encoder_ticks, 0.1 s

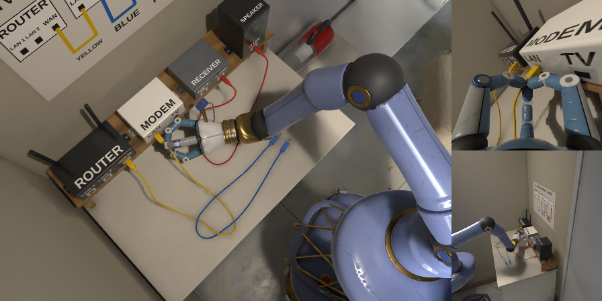R joints 24 60 19 104 121 61 -18, 686 93 102, 76 64 -10, 18 -36 -91, 6, tips 0 -12 132, 9 5 130, -8 6 131. Torso joints 478. Camera 408 256 996, 15 -24 -96, -86 -51 -1
2320,2734,2261,3229,3430,2745,1848,6,0,-12,132,9,5,130,-8,6,131,478

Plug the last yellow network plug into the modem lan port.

2332,2722,2258,3262,3428,2760,1835,16,0,-17,132,15,9,133,-16,9,132,478
